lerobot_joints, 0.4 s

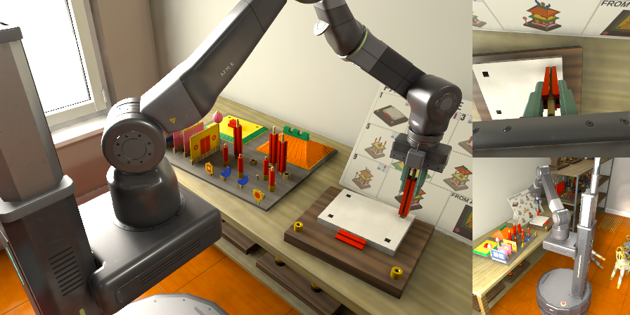R joints 34 56 67 0 57 -40, 520 -396 135, 0 0 -100, 10 -99 0, 19. Torso joints 416. Base. Camera -261 -605 651, 61 61 -52, 70 -72 -2
{"j1.pos": 34.5, "j2.pos": 56.1, "j3.pos": 67.1, "j4.pos": -0.1, "j5.pos": 56.9, "j6.pos": -40.2, "grip.pos": 17, "t1.pos": 416.4, "forward.pos": 0.0, "left.pos": 0.0, "turn_left.pos": 0.0}

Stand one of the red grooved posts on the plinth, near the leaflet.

{"j1.pos": 34.5, "j2.pos": 57.1, "j3.pos": 67.3, "j4.pos": -0.1, "j5.pos": 55.7, "j6.pos": -40.2, "grip.pos": 12, "t1.pos": 416.0, "forward.pos": 0.0, "left.pos": 0.0, "turn_left.pos": 0.0}
